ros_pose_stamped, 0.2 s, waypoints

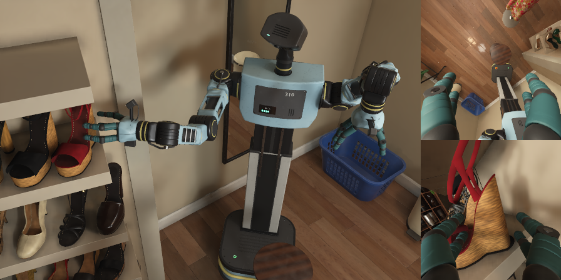R 600 -536 1529, 2 -100 0, -95 -2 -32, 86, tips 19 -52 131, 19 50 132, -19 50 132, -19 -50 132. L 506 236 1502, 0 0 -100, 0 -100 0, 112, tips 19 66 131, 19 -66 131, -19 -66 131, -19 66 131. Camera 1463 -36 2304, -74 -13 -66, -18 98 1
right_pose: {position: {x: 0.5997, y: -0.5365, z: 1.5288}, orientation: {x: 0.418, y: -0.570, z: 0.580, w: 0.406}}
right_gripper: {position: 0.0858}
right_thumb: {thumb_x: 0.0186, thumb_y: -0.0518, thumb_z: 0.1314}
right_index: {index_x: 0.0186, index_y: 0.0502, index_z: 0.1319}
right_middle: {middle_x: -0.0186, middle_y: 0.0502, middle_z: 0.1319}
right_ring: {ring_x: -0.0186, ring_y: -0.0502, ring_z: 0.1319}
left_pose: {position: {x: 0.5064, y: 0.2358, z: 1.5022}, orientation: {x: -1.000, y: 0.000, z: 0.000, w: 0.000}}
left_gripper: {position: 0.1117}
left_thumb: {thumb_x: 0.0186, thumb_y: 0.0661, thumb_z: 0.1310}
left_index: {index_x: 0.0186, index_y: -0.0661, index_z: 0.1310}
left_middle: {middle_x: -0.0186, middle_y: -0.0661, middle_z: 0.1310}
left_ring: {ring_x: -0.0186, ring_y: 0.0661, ring_z: 0.1310}

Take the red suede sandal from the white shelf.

right_pose: {position: {x: 0.6004, y: -0.5671, z: 1.5291}, orientation: {x: 0.417, y: -0.570, z: 0.583, w: 0.402}}
right_gripper: {position: 0.0931}
right_thumb: {thumb_x: 0.0186, thumb_y: -0.0549, thumb_z: 0.1309}
right_index: {index_x: 0.0186, index_y: 0.0548, index_z: 0.1312}
right_middle: {middle_x: -0.0186, middle_y: 0.0547, middle_z: 0.1312}
right_ring: {ring_x: -0.0186, ring_y: -0.0547, ring_z: 0.1312}
left_pose: {position: {x: 0.5059, y: 0.2357, z: 1.5024}, orientation: {x: -1.000, y: 0.000, z: 0.000, w: 0.000}}
